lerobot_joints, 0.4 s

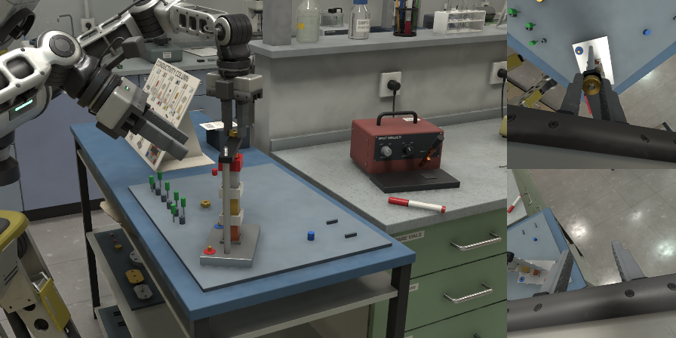R joints 122 73 -93 129 -104 70 51, 459 -243 343, 77 14 -62, 18 -98 0, 55. L joints 121 23 -114 77 -61 86 108, 505 123 257, 1 0 -100, 88 -48 1, 24. Torso joints 432. Base. Camera 627 -1059 607, -6 94 -34, 100 7 0
{"right_j1.pos": 121.9, "right_j2.pos": 72.7, "right_j3.pos": -93.5, "right_j4.pos": 129.2, "right_j5.pos": -104.5, "right_j6.pos": 70.2, "right_j7.pos": 51.2, "right_grip.pos": 50, "left_j1.pos": 120.8, "left_j2.pos": 23.2, "left_j3.pos": -114.1, "left_j4.pos": 77.4, "left_j5.pos": -60.6, "left_j6.pos": 86.3, "left_j7.pos": 108.3, "left_grip.pos": 22, "t1.pos": 432.3, "forward.pos": 0.0, "left.pos": 0.0, "turn_left.pos": 0.0}

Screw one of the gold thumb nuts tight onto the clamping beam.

{"right_j1.pos": 121.9, "right_j2.pos": 72.7, "right_j3.pos": -93.5, "right_j4.pos": 129.3, "right_j5.pos": -104.5, "right_j6.pos": 70.2, "right_j7.pos": 51.2, "right_grip.pos": 50, "left_j1.pos": 119.4, "left_j2.pos": 23.9, "left_j3.pos": -111.6, "left_j4.pos": 77.3, "left_j5.pos": -62.4, "left_j6.pos": 87.7, "left_j7.pos": 92.3, "left_grip.pos": 15, "t1.pos": 432.4, "forward.pos": 0.0, "left.pos": 0.0, "turn_left.pos": 0.0}
